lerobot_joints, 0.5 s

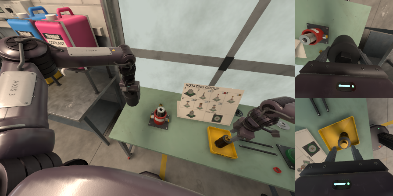R joints 102 63 -125 87 -66 7 40, 481 -419 1027, -1 0 -100, -96 28 1, 48. L joints 111 38 -119 89 -74 17 143, 538 229 1136, 0 0 -100, -7 100 0, 86. Torso joints 903. Base. Camera 134 19 1612, 65 17 -74, 25 -97 0
{"right_j1.pos": 102.2, "right_j2.pos": 62.9, "right_j3.pos": -125.0, "right_j4.pos": 86.8, "right_j5.pos": -66.2, "right_j6.pos": 6.9, "right_j7.pos": 39.6, "right_grip.pos": 43, "left_j1.pos": 111.4, "left_j2.pos": 38.1, "left_j3.pos": -119.2, "left_j4.pos": 89.0, "left_j5.pos": -74.4, "left_j6.pos": 16.8, "left_j7.pos": 143.1, "left_grip.pos": 78, "t1.pos": 902.9, "forward.pos": 0.0, "left.pos": 0.0, "turn_left.pos": 0.0}

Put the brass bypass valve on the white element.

{"right_j1.pos": 97.6, "right_j2.pos": 61.3, "right_j3.pos": -125.1, "right_j4.pos": 84.7, "right_j5.pos": -61.9, "right_j6.pos": 6.0, "right_j7.pos": 39.8, "right_grip.pos": 16, "left_j1.pos": 111.5, "left_j2.pos": 38.2, "left_j3.pos": -119.1, "left_j4.pos": 89.0, "left_j5.pos": -74.4, "left_j6.pos": 16.8, "left_j7.pos": 143.1, "left_grip.pos": 69, "t1.pos": 903.0, "forward.pos": -0.2, "left.pos": 0.2, "turn_left.pos": 0.0}
